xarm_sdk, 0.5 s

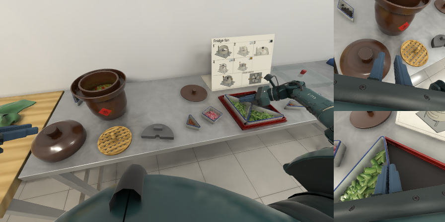R 538 -532 45, 55 55 -63, 70 -71 0, 3. L 422 338 189, 65 -45 -62, -57 -82 0, 21. Base. Camera 108 -18 508, 68 -15 -72, -22 -98 0
right.set_servo_cartesian([538.2, -532.2, 44.6, 179.9, -51.0, 44.7])
right.set_gripper_position(21)
left.set_servo_cartesian([421.7, 338.2, 189.3, -179.6, -51.8, -35.3])
left.set_gripper_position(158)
base.move(0.0, 0.0, 0.0)

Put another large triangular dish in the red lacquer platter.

right.set_servo_cartesian([537.1, -531.2, 40.9, 180.2, -51.1, 44.5])
right.set_gripper_position(0)
left.set_servo_cartesian([421.6, 338.4, 189.4, -179.6, -51.8, -35.3])
base.move(0.0, 0.2, 0.0)
